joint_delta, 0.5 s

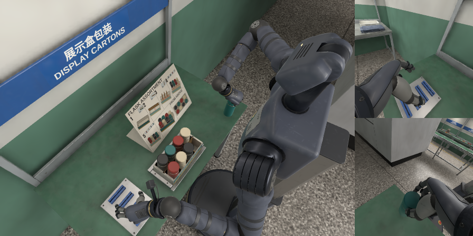R joints 77 54 -123 123 -97 92 65, 246 -326 994, 8 -30 -95, -97 -25 0, 32, tips 15 15 125, 15 79 126, 6 44 65, -10 40 59, -21 41 53. L joints -22 13 28 129 14 -61 65, 415 419 1053, 58 -28 -77, -43 -90 0, 86, tips 15 3 124, 24 -97 126, 7 -97 125, -10 -40 66, -22 -39 60. Torso joints 895. Base. Camera 178 531 2024, 23 -48 -85, -87 -49 4

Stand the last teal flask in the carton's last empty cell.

R517300570469603551569485t501522496i502478496m500501498r500503497l500500499 L498499500499500504499499t500500500i500500500m500500500r500500500l500500500 T502 B500500500
